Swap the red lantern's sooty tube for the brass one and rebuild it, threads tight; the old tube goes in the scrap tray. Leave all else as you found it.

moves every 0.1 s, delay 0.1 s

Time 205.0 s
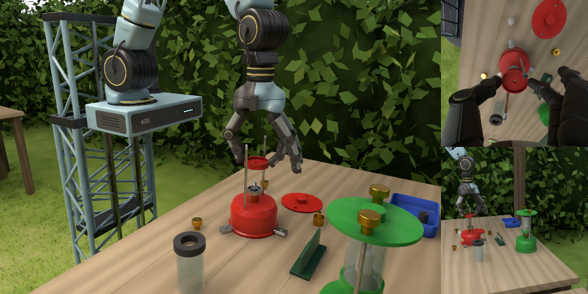C518 R520563420500600500596500471052t500462676i530595676m500537678r470595676e472405479

R499514500
R499508500
R500505500
R500502500
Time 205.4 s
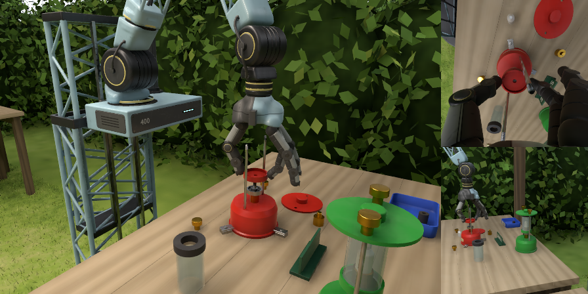C518 R520569420500600500596500471052t500462676i530595676m500537678r470595676e476408475

hold
hold
hold
hold
hold
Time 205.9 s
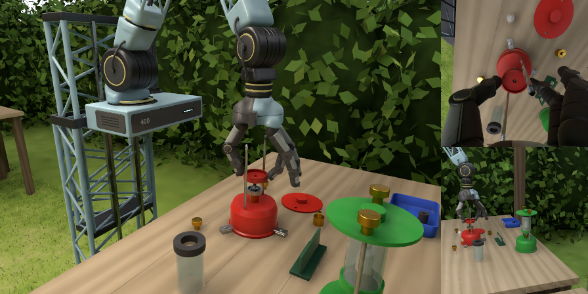C518 R520570420501600500596499471052t500462676i530595676m500537678r470595676e477408475

hold
R499501499
R499503498e505502501
R499505499e506502500
R500505500
R500505500
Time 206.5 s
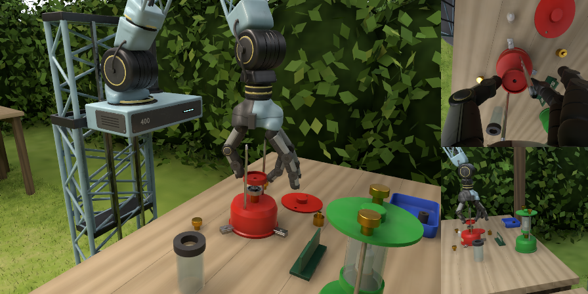C518 R520571420501600500596499471052t500462676i530595676m500537678r470595676e478409474

R499505500
hold
R500500500
hold
